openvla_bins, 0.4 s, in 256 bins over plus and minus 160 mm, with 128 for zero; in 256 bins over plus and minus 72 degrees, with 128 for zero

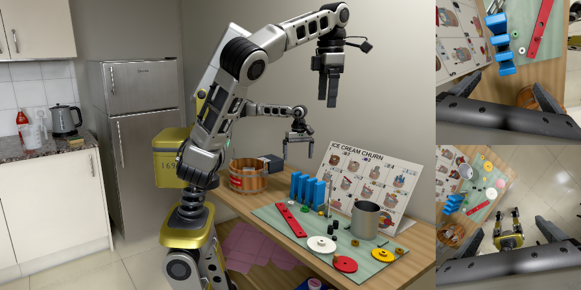R 295 -125 825, 2 95 30, -13 30 -95, 110. L 373 54 1419, 3 97 23, -99 6 -12, 110. Base. Camera 712, -2 -95 -30

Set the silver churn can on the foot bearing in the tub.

128 128 128 128 128 128 255 178 145 74 125 129 128 255 128 128 128
